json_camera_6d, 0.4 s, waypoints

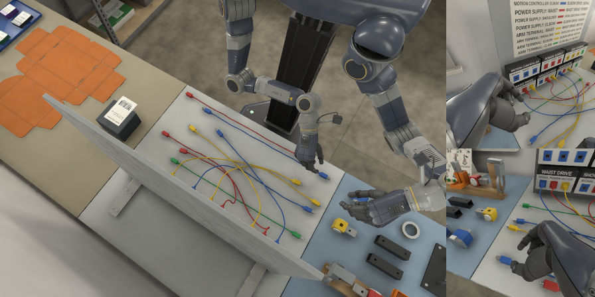R 342 63 1040, 53 60 60, -54 78 -31, 12, tips 15 27 124, 15 66 125, 7 43 74, -10 40 66, -21 39 60. L 339 138 783, -48 -2 88, 73 -56 39, 12, tips 14 -28 124, 15 -66 126, 6 -43 74, -10 -40 66, -22 -39 60. Base. Camera 1056, -3 -38 -92
{"right": {"position": [0.342, 0.063, 1.040], "rotation": [0.657, 0.165, -0.735, -0.540, 0.784, -0.307], "gripper": 0.012, "thumb": [0.015, 0.027, 0.124], "index": [0.015, 0.066, 0.125], "middle": [0.007, 0.043, 0.074], "ring": [-0.010, 0.040, 0.066], "little": [-0.021, 0.039, 0.060]}, "left": {"position": [0.339, 0.138, 0.783], "rotation": [-0.478, -0.832, -0.283, 0.734, -0.555, 0.392], "gripper": 0.012, "thumb": [0.014, -0.028, 0.124], "index": [0.015, -0.066, 0.126], "middle": [0.006, -0.043, 0.074], "ring": [-0.010, -0.040, 0.066], "little": [-0.022, -0.039, 0.060]}, "base": [0.000, 0.000, 0.000]}

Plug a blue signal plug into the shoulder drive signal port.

{"right": {"position": [0.364, 0.092, 1.078], "rotation": [0.656, 0.162, -0.737, -0.542, 0.781, -0.311], "gripper": 0.013, "thumb": [0.016, 0.027, 0.124], "index": [0.015, 0.066, 0.125], "middle": [0.006, 0.044, 0.074], "ring": [-0.010, 0.040, 0.066], "little": [-0.021, 0.039, 0.060]}, "left": {"position": [0.339, 0.138, 0.783], "rotation": [-0.478, -0.832, -0.283, 0.733, -0.555, 0.392], "gripper": 0.011, "thumb": [0.014, -0.027, 0.124], "index": [0.015, -0.066, 0.126], "middle": [0.006, -0.043, 0.074], "ring": [-0.010, -0.040, 0.066], "little": [-0.021, -0.039, 0.059]}, "base": [0.000, 0.000, 0.000]}
